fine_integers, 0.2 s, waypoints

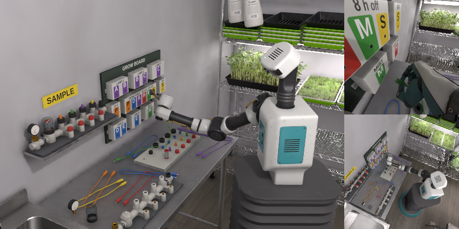R 507 -666 107, 45 -27 -85, -51 -86 0, 0, tips 17 35 106, 19 56 108, 6 45 62, -10 43 55, -22 42 51. Base. Camera 411 1253 975, 1 -92 -40, -100 -1 0
50714,-66573,10749,27884,-7700,7901,17,1680,3517,10612,1878,5592,10802,621,4475,6240,-1002,4319,5544,-2183,4173,5085,0,0,0

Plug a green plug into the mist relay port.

51547,-66840,10420,27905,-7644,7929,0,1830,4916,10014,2330,3892,9352,621,4575,6090,-1007,4374,5469,-2183,4273,4985,7,-14,3
